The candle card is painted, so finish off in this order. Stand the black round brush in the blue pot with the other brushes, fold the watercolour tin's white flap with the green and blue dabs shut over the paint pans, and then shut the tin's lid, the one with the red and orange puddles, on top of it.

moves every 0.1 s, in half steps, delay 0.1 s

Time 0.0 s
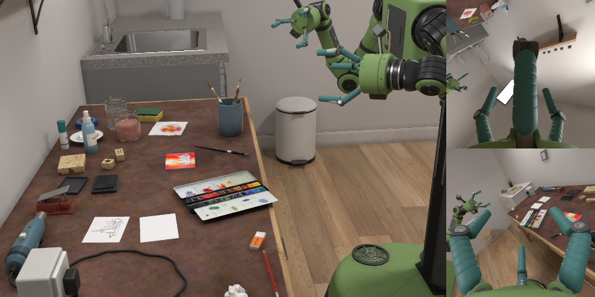C523 R550578661448507415415491551102e612636716 L552578536414507550450499414102e662607519

hold
R500504500 L500504500
R500516500e500516500 L500516500e500516500
R500532500e500532500 L500532500e500532500
R500548500e502548500 L500548500e500548500
R500560500e508556497 L500560500e502556504
R500562500e510558497 L500562500e502558504
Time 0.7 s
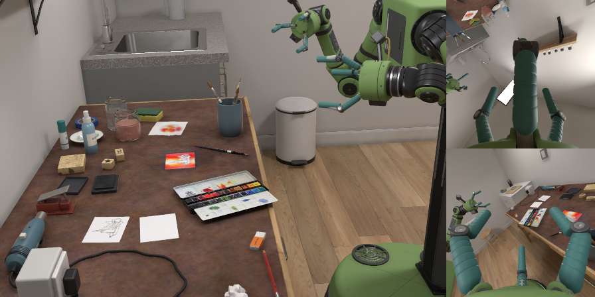C523 R550584661448507415415491551102e613643716 L552584536414507550450499414102e662614520

R500558500e504554498 L500558500e500554502
R500554500e502552500 L500554500e500552500
R500552500e500552500 L500552500e500550500
R500552500e500552500 L500552500e500552500
R500550500e498550502 L500550500e498550500
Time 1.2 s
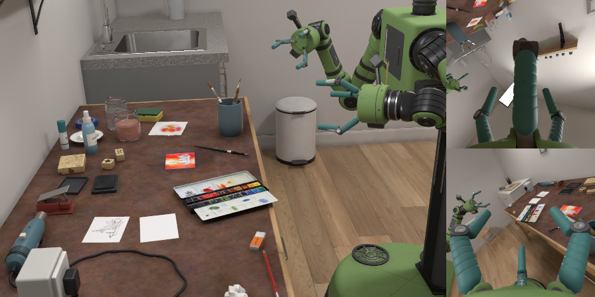C523 R550597661448507415415491551102e614655715 L552596536414507550450499414102e662626520

R500550500e498550502 L500550500e498550500
R500548500e496548502 L500546500e498548498
R500540500e488546503 L500538500e496544496
R500524500e486532505 L500524500e496530494
hold
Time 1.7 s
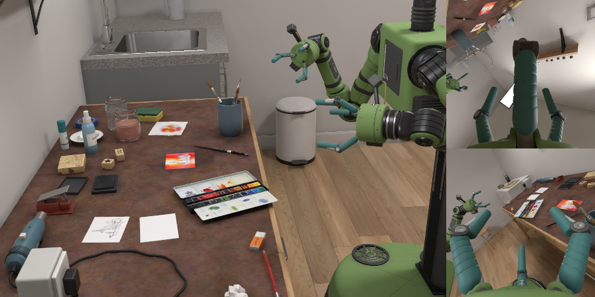C523 R550608661448507415415491551102e612665716 L552607536414507550450499414102e662636520

hold
hold
hold
hold
R494500496504498498497
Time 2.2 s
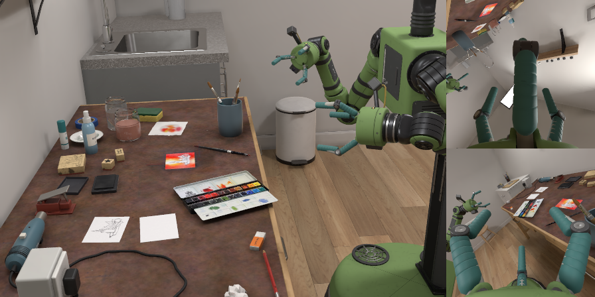C523 R550608661448507415415491551102e612665716 L552607536414507550450499414102e662636519

R487498491510496497487
R475496482521494494500
R464492473531492490489
R458490469537490487500
R452490468541490487488
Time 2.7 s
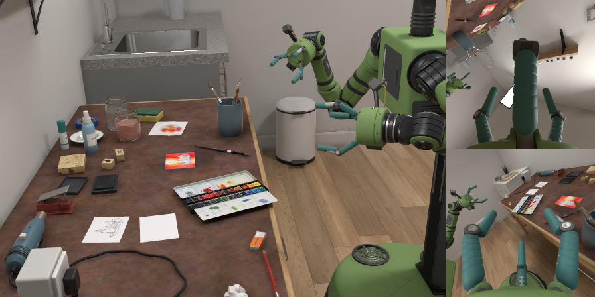C523 R545607657452520415412488546078e597656722 L552607536414507550450499414102e662636519

R452490468543490487500
R453492466543490487489
R453496466543490487500
R453502466543490485492e419410465
R453510466543490487500e431414464
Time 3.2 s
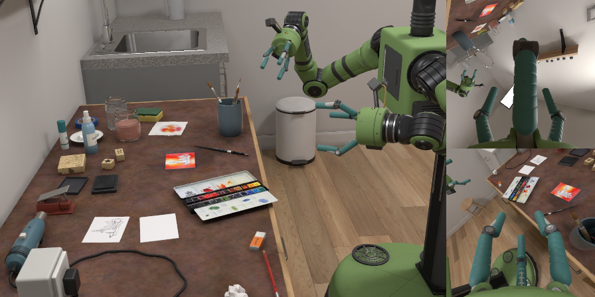C523 R534605649464554424407484533050e576634721 L552607536414507550450499414102e662636519

R455520466543490487496e444412473
R455532466543490487500e454416476
R452542468543490487497e460418473
R452554468543488487500e465430463
R452564468543488487500e469436457
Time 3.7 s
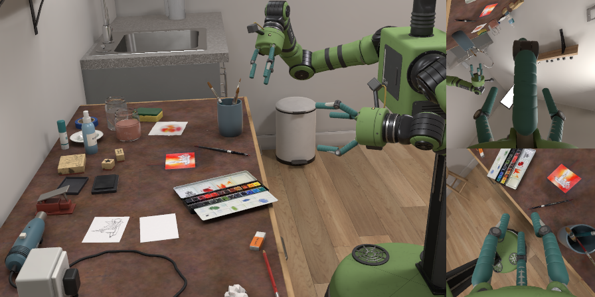C523 R524611642475577442403485522043e565616714 L552607536414507550450499414102e662636519

R452576468541490487500e472450446
R452586468541490487500
R452594468541490487500
R452598468543488487500
R452600468543488487500
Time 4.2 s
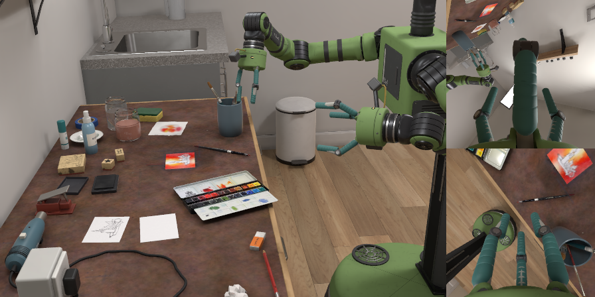C523 R514629636489594468401491509043e560608699 L552607536414507550450499414102e662636520

R455598466541488487500
R460588471537490489500
R466574475531492492500
R476554480522494496500
R483536487514496497500
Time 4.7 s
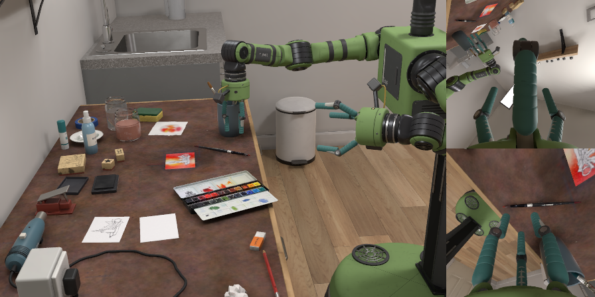C523 R504648630500600497400500500043e559602673 L552607536414507550450499414102e662636520

R493520491
R496510496502498500500
hold
hold
hold
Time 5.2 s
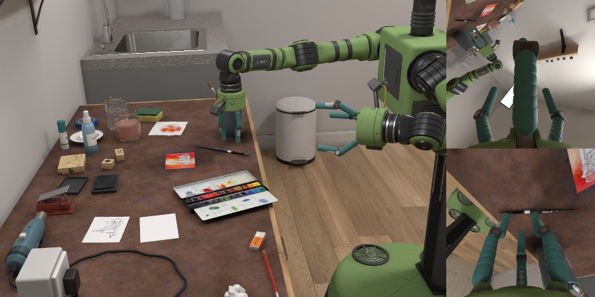C523 R503651629500600500400500499043e561601667 L552607536414507550450499414102e662636520

hold
hold
R498514500
R496530500
R494550500
R494560498500498500500
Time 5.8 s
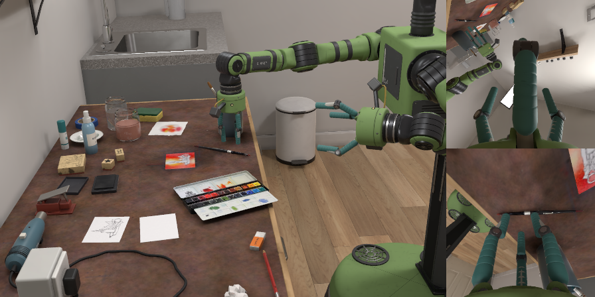C523 R502655629500600500400500499043e561603666 L552607536414507550450499414102e662636520

R498558498
R500544498
R502526498
R504512498500500500460
R504504496500500500460
